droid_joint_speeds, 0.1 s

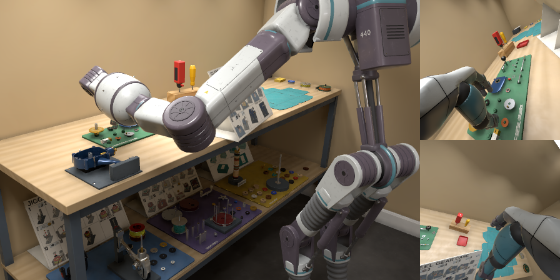R joints 120 21 -63 112 70 -114 81, 597 68 567, 0 0 -100, 100 0 0, 119, tips 21 -14 152, 30 130 154, 6 130 155. L joints -3 52 34 94 94 -60 -51, 526 667 88, 23 -12 -97, -87 41 -26, 61, tips 22 -20 153, 34 -103 155, 9 -102 154. Torso joints 499. Base. Camera -923 989 584, 83 -42 -37, -44 -90 3

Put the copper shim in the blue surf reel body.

[0.00, 0.00, 0.00, 0.00, 0.00, 0.00, 0.00, 0.00, 0.000, 0.000, 0.000, 0.000, 0.000, 0.000, 0.000, 0.000, 0.000, -0.03, 0.16, -0.09, 0.02, -0.10, -0.02, 0.21, 0.62, 0.000, -0.024, 0.000, -0.001, 0.034, 0.001, 0.000, 0.043, 0.001, 0.000, 0.000, 0.000, 0.00]
